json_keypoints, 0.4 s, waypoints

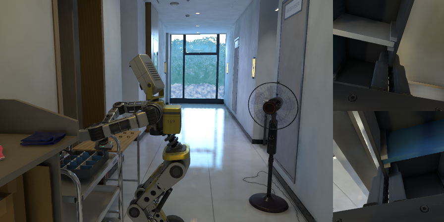R 398 -43 705, 0 -31 -95, 100 0 0, 4. L 611 264 707, 14 1 -99, 0 100 1, 4. Base. Camera -189 1733 1312, 9 -98 -15, -100 -9 0
{"right": {"points": [398.3, -6.7, 819.5, 386.1, -43.4, 705.2, 410.0, -43.4, 705.2]}, "left": {"points": [593.9, 262.8, 825.4, 610.5, 275.6, 706.7, 610.5, 251.7, 706.5]}, "base": [0.0, 0.0, 0.000]}

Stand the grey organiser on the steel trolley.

{"right": {"points": [397.5, -6.2, 801.1, 388.0, -43.1, 686.9, 408.0, -43.2, 687.0]}, "left": {"points": [593.2, 263.9, 807.4, 610.6, 273.9, 688.7, 610.5, 253.8, 688.7]}, "base": [-0.1, 0.0, 0.000]}
